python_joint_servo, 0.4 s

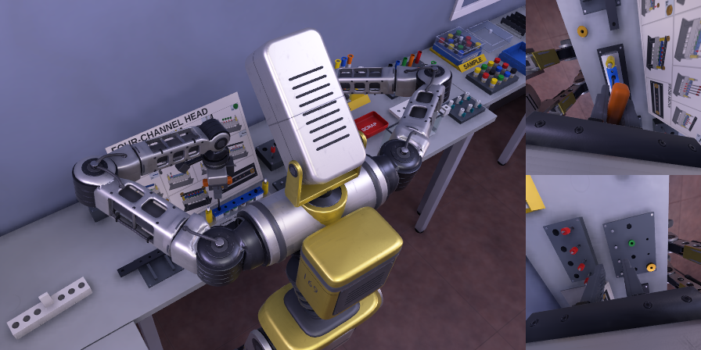R joints 98 64 -108 111 -90 79 -45, 407 -288 172, 0 0 -100, -100 -3 0, 27. L joints 97 30 -100 119 92 -82 -26, 347 72 200, 0 0 -100, 92 -39 0, 15. Torso joints 468. Base. Camera -383 428 1216, 54 -37 -76, -53 -84 3
right.servo_j([1.711, 1.110, -1.878, 1.931, -1.573, 1.379, -0.792])
right.gripper.move(0.027)
left.servo_j([1.690, 0.531, -1.739, 2.072, 1.611, -1.429, -0.448])
left.gripper.move(0.015)
torso.move(0.468)
base.move(0.000, 0.000, 0.000)

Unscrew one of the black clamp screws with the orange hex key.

left.servo_j([1.675, 0.528, -1.723, 2.062, 1.604, -1.444, -1.400])
left.gripper.move(0.000)
